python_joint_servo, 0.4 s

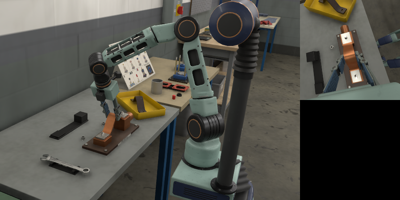R joints 37 19 55 109 -41 75 127, 443 -53 113, -3 -42 -91, -100 6 1, 38. Torso joints 252. Base. Camera -135 1114 704, 31 -88 -37, -93 -36 7
arm.servo_j([0.649, 0.336, 0.955, 1.908, -0.708, 1.302, 2.217])
arm.gripper.move(0.038)
torso.move(0.252)
base.move(0.000, 0.000, 0.000)

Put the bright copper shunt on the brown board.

arm.servo_j([0.648, 0.337, 0.951, 1.915, -0.713, 1.292, 2.222])
arm.gripper.move(0.055)
